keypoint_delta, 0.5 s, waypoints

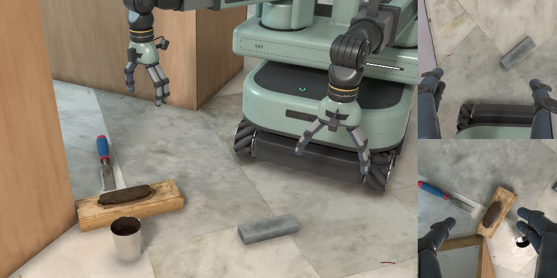R -163 530 1133, 0 100 0, 76 0 -65, 94, tips 0 -58 146, 12 53 147, -12 53 147. L 274 569 887, 0 100 0, -90 0 44, 126, tips 0 75 145, 12 -74 147, -12 -74 147. Camera 830, 0 51 86, 100 0 0

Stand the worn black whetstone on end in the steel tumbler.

R483604448548501502458499493t500515500i500488500m500488500 L569500501502501500502500500
